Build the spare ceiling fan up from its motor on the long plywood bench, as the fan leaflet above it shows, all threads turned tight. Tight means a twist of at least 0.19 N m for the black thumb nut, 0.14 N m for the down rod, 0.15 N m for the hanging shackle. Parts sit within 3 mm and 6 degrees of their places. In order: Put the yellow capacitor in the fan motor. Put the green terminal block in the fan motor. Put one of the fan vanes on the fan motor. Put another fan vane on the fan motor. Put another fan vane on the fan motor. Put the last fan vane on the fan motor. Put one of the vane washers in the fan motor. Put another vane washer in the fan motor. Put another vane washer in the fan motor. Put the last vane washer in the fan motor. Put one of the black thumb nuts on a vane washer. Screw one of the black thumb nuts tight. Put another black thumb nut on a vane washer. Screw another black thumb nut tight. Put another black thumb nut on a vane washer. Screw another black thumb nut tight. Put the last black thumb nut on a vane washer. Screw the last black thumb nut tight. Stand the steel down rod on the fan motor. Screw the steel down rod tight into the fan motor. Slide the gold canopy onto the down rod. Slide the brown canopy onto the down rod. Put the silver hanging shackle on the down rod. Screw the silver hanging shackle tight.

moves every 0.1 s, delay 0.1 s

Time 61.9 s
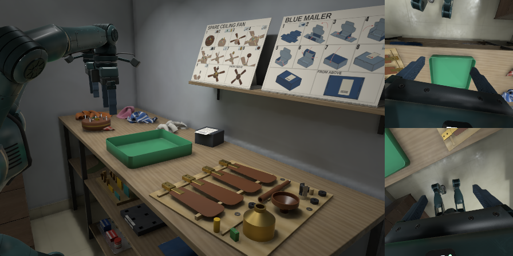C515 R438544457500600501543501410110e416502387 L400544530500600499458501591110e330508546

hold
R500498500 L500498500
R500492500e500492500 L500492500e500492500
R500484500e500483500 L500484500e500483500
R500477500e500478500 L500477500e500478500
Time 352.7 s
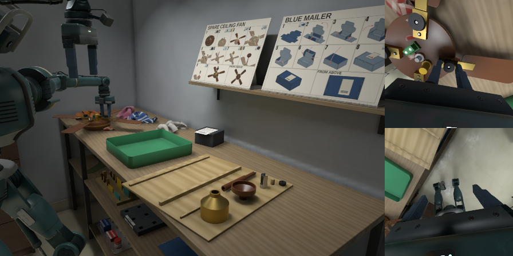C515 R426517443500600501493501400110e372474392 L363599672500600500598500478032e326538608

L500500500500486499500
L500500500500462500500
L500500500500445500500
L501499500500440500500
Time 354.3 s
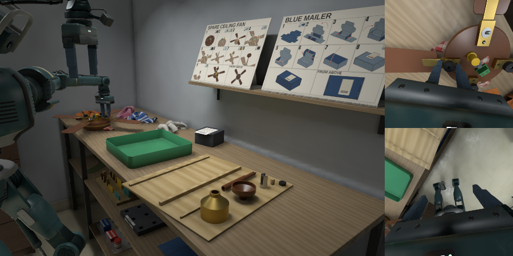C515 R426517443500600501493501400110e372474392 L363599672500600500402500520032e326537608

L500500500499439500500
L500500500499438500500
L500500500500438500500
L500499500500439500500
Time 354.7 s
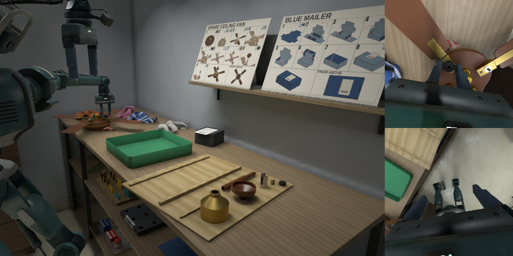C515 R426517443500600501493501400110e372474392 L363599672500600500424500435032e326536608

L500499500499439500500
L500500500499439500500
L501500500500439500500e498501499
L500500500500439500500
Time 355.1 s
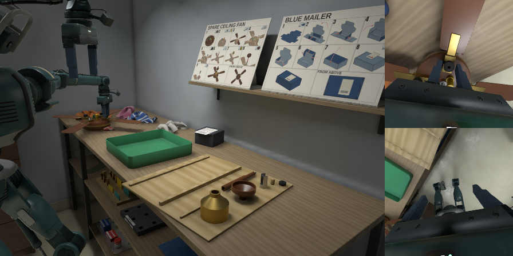C515 R426517443500600501493501400110e372474392 L363599672500600500503500400032e326536608

L500500500500452500468
L500500500500476500500
hold
hold
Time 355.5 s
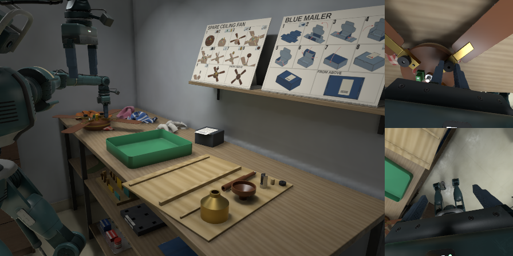C515 R426517443500600501493501400110e372474392 L363599672500600500545500411024e326536608

L500500500500513500500
L500500500500537500500
L500500500500555500500
L500500500500561500500
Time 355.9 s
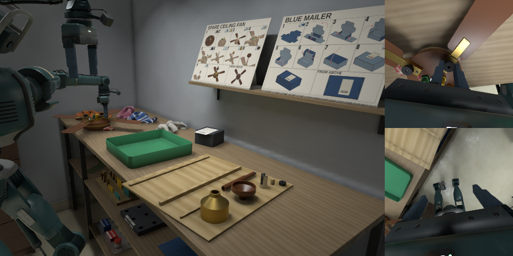C515 R426517443500600501493501400110e372474392 L363599672500600500511500401024e326536608

L500500500501561500500
L500500500501561500500
L500500500500561500500
L500500500500561500500
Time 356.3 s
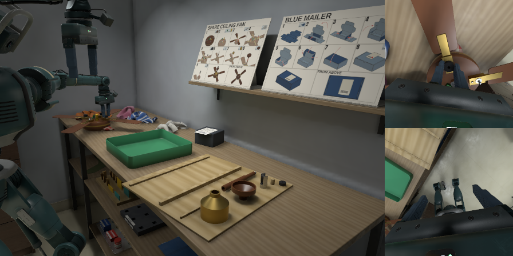C515 R426517443500600501493501400110e372474392 L363599672500600500422500437024e326536608

L500500500501561500500
L500500501501562500500e498504500
L500500501500562499500
L500500501500561499500
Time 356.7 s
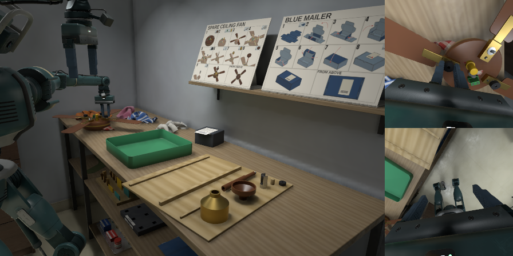C515 R426517443500600501493501400110e372474392 L363599672500600500403500522023e326537608

L500500500501561500500
L500500500501561500500
L500500500500561500500
L500500500500562500500
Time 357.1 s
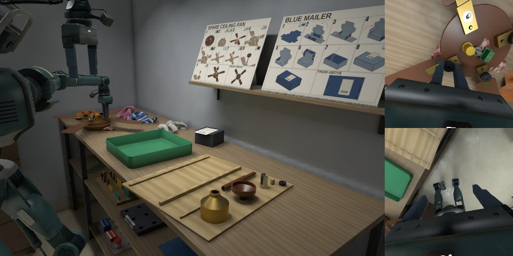C515 R426517443500600501493501400110e372474392 L363599672500600500456500590023e326537608

L500500500501562500500
L500500500501561500500
L500499500500561500500
L500499500500562500500
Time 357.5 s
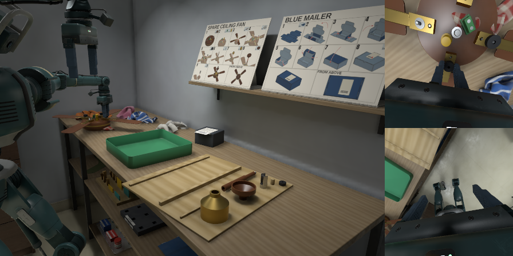C515 R426517443500600501493501400110e372474392 L363599672500600500533500595023e326537608

L500499500501562499500
L500500500501561499500
L500500500501561500500
Re500499500 L500500500501561500500e499504500
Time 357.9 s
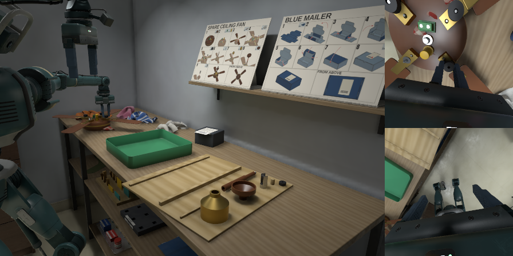C515 R426517443500600501493501400110e372474392 L363599672500600500597500522023e326537608

L500500500501548500500
L500499500500524499500
L500499500500507499500
hold
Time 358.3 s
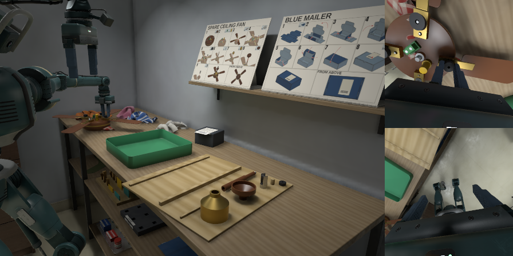C515 R426517443500600501493501400110e372474392 L363599672500600500598500479023e326538608

hold
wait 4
L500498500500500500510
L500498500500500500509
hold
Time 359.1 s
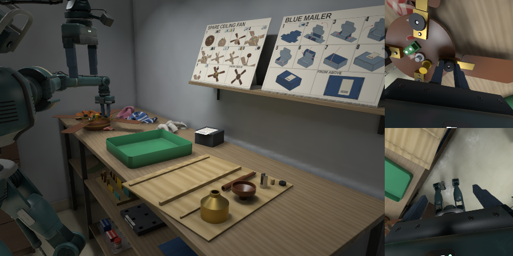C515 R426517443500600501493501400110e372474392 L363599672499600500598500479029e326538608

hold
L500501500500486500500
L500501500500463500500
L500500500500446500500
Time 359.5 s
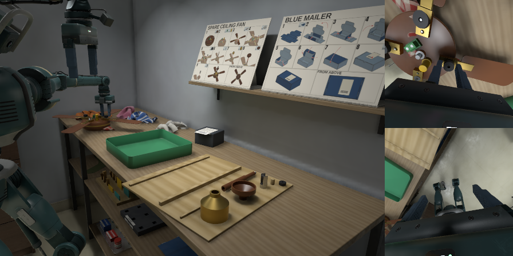C515 R426517443500600501493501400110e372474392 L363599672500600500600500493032e326538608

L500500500500440500500
L500500500500438500500
L500500500499438500500
L500500500499439500500
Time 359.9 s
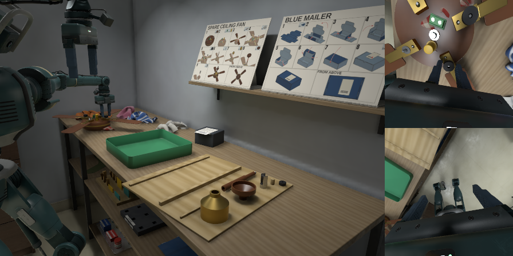C515 R426517443500600501493501400110e372474392 L363599672500600500569500573032e326537608

L500500500500439500500
L500500500500439500500e498501501
L500500500500439500500
L500500500499438500500
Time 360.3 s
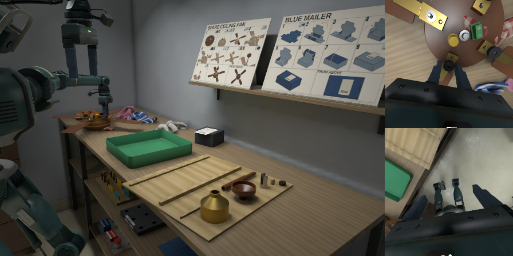C515 R426517443500600501493501400110e372474392 L363599672500600500476500597032e326537608

L500500500499438500500
L500500500500439500500
L500500500500439500500
L500500500499439500500e499502501
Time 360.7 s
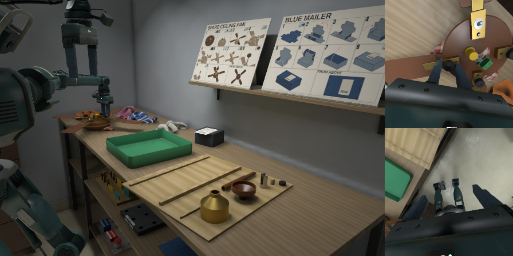C515 R426517443500600501493501400110e372474392 L363599672500600500409500541032e326536608

L500500500499439500500
L501500500500439500500
L500500500500438500500
L500500500500439500500
